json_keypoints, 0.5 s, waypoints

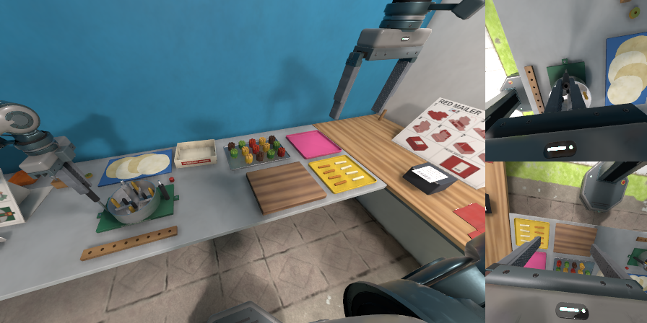R 442 -427 419, 0 0 -100, 0 100 0, 128. L 624 395 168, 1 -1 -100, 100 1 1, 18. Base. Camera 135 -24 600, 72 -21 -67, -28 -96 0
{"right": {"points": [441.7, -426.9, 538.8, 441.5, -500.7, 418.7, 441.5, -352.7, 418.9]}, "left": {"points": [622.9, 396.6, 287.5, 642.4, 395.4, 167.7, 604.9, 395.0, 167.4]}, "base": [0.0, 0.0, 0.000]}

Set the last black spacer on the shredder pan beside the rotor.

{"right": {"points": [442.0, -426.8, 538.8, 441.7, -500.6, 418.7, 441.7, -352.6, 418.9]}, "left": {"points": [623.4, 396.4, 217.2, 633.2, 395.4, 97.2, 613.2, 395.2, 97.2]}, "base": [0.0, 0.1, 0.000]}
